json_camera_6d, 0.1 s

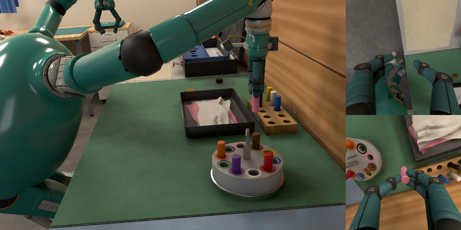R 212 -64 802, 8 91 41, 22 -42 88, 7, tips 0 -12 145, 12 14 146, -12 12 146. L -289 -382 1417, 8 91 41, 98 0 -18, 42, tips 0 30 146, 12 -29 147, -12 -29 146. Base. Camera 433, -7 -91 -40
{"right": {"position": [0.212, -0.064, 0.802], "rotation": [-0.972, -0.022, 0.234, 0.222, -0.418, 0.881], "gripper": 0.007, "thumb": [0.000, -0.012, 0.145], "index": [0.012, 0.014, 0.146], "middle": [-0.012, 0.012, 0.146]}, "left": {"position": [-0.289, -0.382, 1.417], "rotation": [0.166, -0.416, 0.894, 0.983, 0.001, -0.182], "gripper": 0.042, "thumb": [0.000, 0.030, 0.146], "index": [0.012, -0.029, 0.147], "middle": [-0.012, -0.029, 0.146]}, "base": [0.000, 0.000, 0.000]}

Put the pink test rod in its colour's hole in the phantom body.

{"right": {"position": [0.195, -0.052, 0.775], "rotation": [-0.955, -0.054, 0.293, 0.287, -0.423, 0.860], "gripper": 0.000, "thumb": [0.000, 0.000, 0.140], "index": [0.012, 0.004, 0.143], "middle": [-0.012, 0.004, 0.143]}, "left": {"position": [-0.289, -0.382, 1.417], "rotation": [0.166, -0.417, 0.894, 0.983, 0.001, -0.182], "gripper": 0.042, "thumb": [0.000, 0.030, 0.146], "index": [0.012, -0.029, 0.147], "middle": [-0.012, -0.029, 0.146]}, "base": [0.000, 0.000, 0.000]}
